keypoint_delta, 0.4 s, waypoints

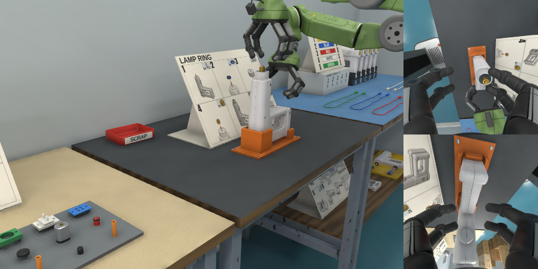R 232 250 1139, -23 90 -36, 85 0 -53, 48, tips 18 -32 130, 18 32 131, -18 32 131, -18 -32 130. L 178 117 1028, 0 100 -1, -66 0 75, 59, tips 18 38 139, 18 -38 139, -18 -38 139, -18 37 139. Base. Camera 399, 0 31 95, 100 -1 0

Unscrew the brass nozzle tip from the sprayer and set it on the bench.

R500499500505500497497500502t500500501i500500500m500500500r500499500 L523502551534500523464501479t500500501i500500500m500500500r500500500 B500500500
